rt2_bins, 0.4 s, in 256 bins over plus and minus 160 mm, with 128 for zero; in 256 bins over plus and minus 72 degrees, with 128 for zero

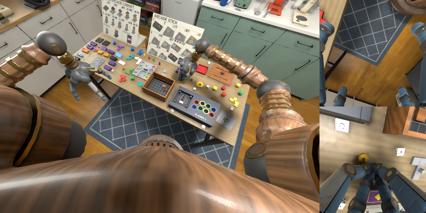R 672 -96 832, -3 26 -97, 83 54 12, 6, tips 0 -14 181, 11 -1 183, 3 12 184, -5 0 181. L 415 456 968, 0 0 -100, -64 -77 0, 195, tips 0 110 179, 110 0 179, 0 -110 179, -110 0 179. Base. Camera 83 19 1524, 41 4 -91, 11 -99 1

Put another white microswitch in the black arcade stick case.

0 140 101 128 128 128 128 255 128 128 128 128 128 128 128 128 129 128 128 128 128 128 128 128 128 128 0 128 128 128 128 128 128 128 128 128 128 128 128 128 128 128
